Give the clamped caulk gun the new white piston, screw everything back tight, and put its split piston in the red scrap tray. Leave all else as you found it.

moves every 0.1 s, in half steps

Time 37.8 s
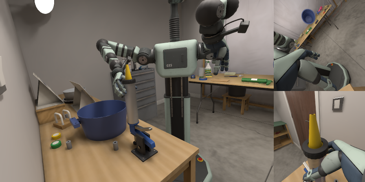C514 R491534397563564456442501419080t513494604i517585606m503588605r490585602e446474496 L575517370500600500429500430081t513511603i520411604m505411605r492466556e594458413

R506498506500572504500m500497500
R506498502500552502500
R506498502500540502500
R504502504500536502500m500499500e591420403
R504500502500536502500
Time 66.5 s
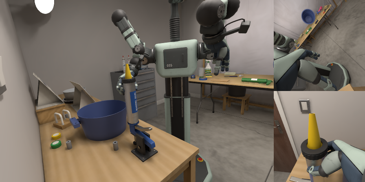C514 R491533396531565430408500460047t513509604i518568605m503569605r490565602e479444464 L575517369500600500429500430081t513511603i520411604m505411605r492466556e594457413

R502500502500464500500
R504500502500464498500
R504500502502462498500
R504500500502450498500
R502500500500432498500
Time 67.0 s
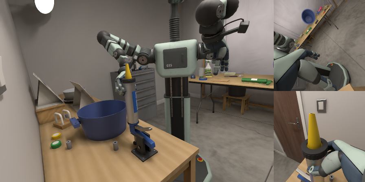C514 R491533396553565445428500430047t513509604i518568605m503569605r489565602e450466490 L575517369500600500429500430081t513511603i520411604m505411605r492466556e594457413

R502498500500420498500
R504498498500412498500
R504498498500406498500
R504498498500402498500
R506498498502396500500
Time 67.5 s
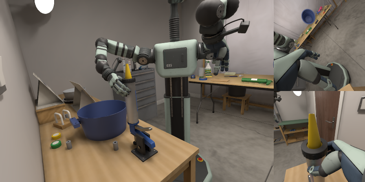C514 R490533396577564499500499400047t513510604i518569605m503569605r489565602e447473486 L575517369500600500429500430081t513511603i520411604m505411605r492466556e594457413

R508498500502396500500
R510498501502396500500
R510498501502396500500
R510498503502400500500
R508498508502434500500
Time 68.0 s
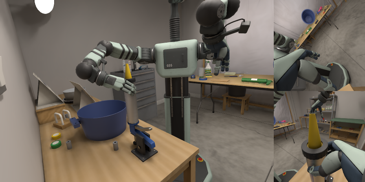C514 R491533396545565561580499441047t512510604i517569605m503570605r489566602e460484452 L575517369500600500429500430081t513511603i520411604m505411605r492466556e594457414

hold
hold
R503498512504498500500
hold
hold
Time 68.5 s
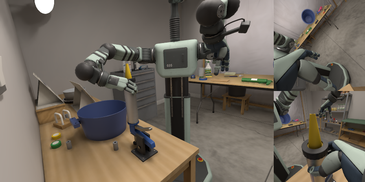C514 R491533396538565566587499450047t512510604i517569605m503570605r489566602e462487448 L575517369500600500429500430081t513511603i520411604m505411605r492466556e594457414

Rt501517498i500489499m501492499r501497500
R503500512502502500500t500507500i500496500m500497500r500499500
Rt500499500i500501500m500501500r500501500
R501498510502502502500
R503498510502502502500t500499500
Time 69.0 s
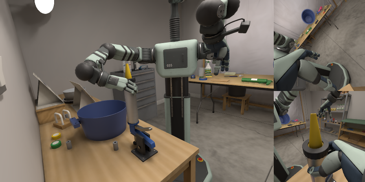C514 R491533396539565565586499449050t511509604i517571605m503572605r489568602e462487449 L575517369500600500429500430081t513511603i520411604m505411605r492466556e594457414

R502500508502510502500t500499500i500499500m500500499r501500500
R498500508502544500500t500497500i500501500m500501500r500501500
R495498510502582500500t501493500i500506500m500506500r500507500
R495496514502600500500t501491500i500509500m500509500r500512500e445436621
R497496514502604500500t501490500i500511500m500510500r501513500e453450631
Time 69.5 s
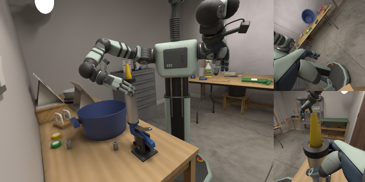C514 R491533397566564538551499414062t512502604i517577605m503578605r489576602e452476467 L575517369500600500429500430081t513511603i520411604m505411605r492466556e594457414

R501498512502602502500t501491500i500509500m501509500r501510500e465472624
R504500508502602502500i500504500m501504500r500505500
R506500508500598502500
R506500508500594502500
R504500508502586502500
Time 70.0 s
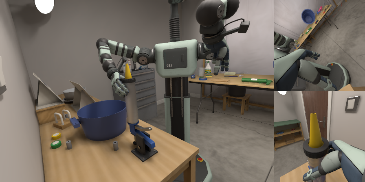C514 R491533397571564472463500407079t513493604i517584605m504585605r489585602e446473495 L575517370500600500429500430081t513511603i520411604m505411605r492466556e594458413

R504500506502580502500e517464475
R506500504500572502500e530448438
R506500504500556502500
R506498502500542502500
R506498502500536502500
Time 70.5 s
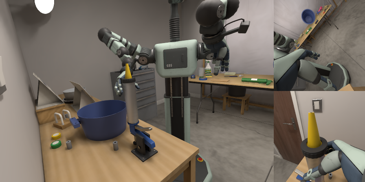C514 R491533397543565437417501444079t513493604i517584605m504585605r489585602e457457481 L575517369500600500429500430081t513511603i520411604m505411605r492466556e594458413

R506498502500536502500e628420388
R506498502500536500500
R508498502500540500500
R506498502500544500500
R506498500498550502500
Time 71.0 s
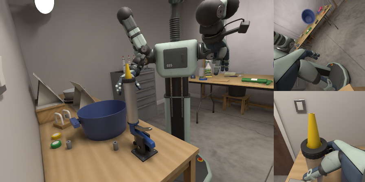C514 R491533397519565426403501475079t513493604i517584605m504585605r489585602e496442456 L575517369500600500429500430081t513511603i520411604m505411605r492466556e594458413

R506500500498552502500
R506500500500560502500
R506498500500578500500e584530467
R508498502500580500500
R508500504500548500500
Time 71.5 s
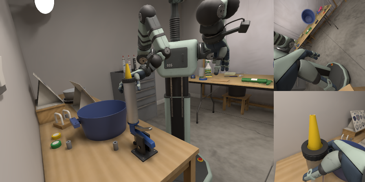C514 R492533396473564428406500535079t513493604i517584605m504585605r489585602e523447446 L575517369500600500429500430081t513511603i520411604m505411605r492466556e594457413

R504502502
hold
hold
hold
Rt500501500i500499500m500499500r500499500
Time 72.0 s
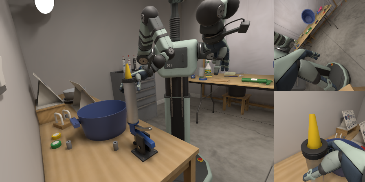C514 R492533397469565430409500541079t513493604i517584605m504585605r489585602e524449445 L575517370500600500429500430081t513511603i520411604m505411605r492466556e594457413

Rt500505500i500495500m500495500r500495500
Rt500505500m500495500r500495500
Rt500505500i500495500m500495500r500495500
Rt500504500i500495500m500495500r500495500
Rt500505500i500495500m500495500r500495500
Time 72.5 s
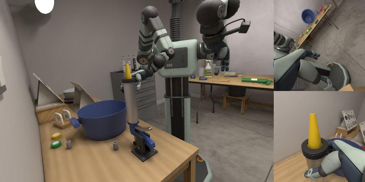C514 R492533396469565430409500541065t513500605i517577605m504578605r489579602e524449445 L575517369500600500429500430081t513511603i520411604m505411605r492466556e594457413

Rt500505500i500495500m500495500r500495500
Rt500504500i501495500m500495500r500495500
Rt500504500i501495500m500495500r500495500
Rt500504500i500495500m500495500r500495500
Rt500504500i500495500m500495500r500495500
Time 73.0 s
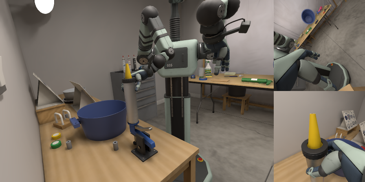C514 R492533396469565430409500541052t513506605i518570605m504571605r489571602e524449445 L575517369500600500429500430081t513511603i520411604m505411605r492466556e594457413

Rt500504500i499500500m500495500r500495500
Rt500502500i500499500m499500500r500495500
Rt500511500i500494500m500498500r500497500
Rt501519498i500489499m500495499
Rt501522497i500487499m500493499r500497500
R500498502500498500500t501522496i500486498m500492498
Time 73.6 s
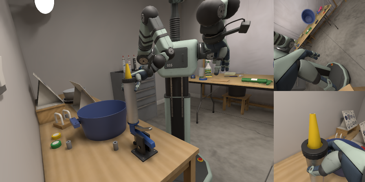C514 R492533396469565430409500541047t513510605i518569606m504569605r489566602e524449445 L575517369500600500429500430081t513511603i520411604m505411605r492466556e594457413

R494498502500466500500m500491498
R490500505500426498500r500496499
R492500504500422498500m500492499
R494500504498438498500
R496500504500448498500e384490533
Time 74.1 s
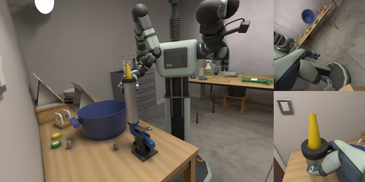C514 R491533396507565424400500491047t513509605i518568605m503568605r489564602e510443451 L575517370500600500429500430081t513511603i520411604m505411605r492466556e594458413

R498500504502450498500
R500502504500454498500
R500502504498460498500
R502500504500462498500
R502500502502462498500
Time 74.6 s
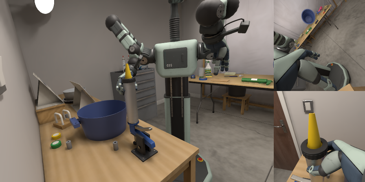C514 R491533396535565432411500454046t514509605i519568605m503569605r489565602e468449470 L575517369500600500429500430081t513511603i520411604m505411605r492466556e594457413

R502500502500462498500
R504500502500460498500
R504500502502446498500
R502500500502432498500
R502500500500420498500
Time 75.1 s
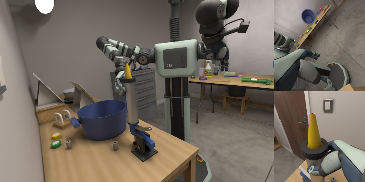C514 R490533396560565454439500421046t513510605i519568605m503569605r489565602e446472495 L575517369500600500429500430081t513511603i520411604m505411605r492466556e594457413

R502498498500412498500
R504498498500408498500
R504498498500400498500
R506498498502396498500
R508498500502396500500
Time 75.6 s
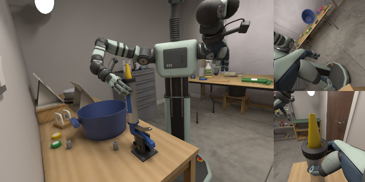C514 R491533396575565515521499402046t513510605i518569605m503569605r489565602e449474479 L575517369500600500429500430081t513511603i520411604m505411605r492466556e594457413

R508498502502396500500
R510498501502394498500
R510500503502402498500
R508500508502438500500
R505498510502476500500t500521496i498486498m501491498r501497500
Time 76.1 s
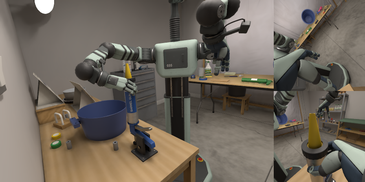C514 R491533396540565565586500448046t513510605i518569605m503569605r489565602e462486449 L575517369500600500429500430081t513511603i520411604m505411605r492466556e594457414

hold
hold
Rt501516498i500489499m501493499r501497500
R501500510502502502500t500505500i500496500m500498500r500499500
R501500510502504502500t500499500i501500500m500500501r500500499
